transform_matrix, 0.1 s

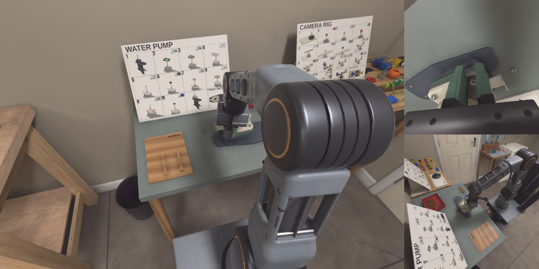R 430 -56 96, 1 1 -100, 30 95 1, 15. Base. Head -14 49. Camera 16 147 590, 64 -16 -75, -25 -97 0
matrix: -0.953 0.304 0.006 0.430 0.304 0.953 0.005 -0.056 -0.004 0.007 -1.000 0.096; gripper: 0.015
base: 0.000 0.000 0.000
head: -0.249 0.848

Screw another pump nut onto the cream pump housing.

matrix: -0.998 -0.061 0.003 0.430 -0.061 0.998 -0.001 -0.061 -0.003 -0.002 -1.000 0.096
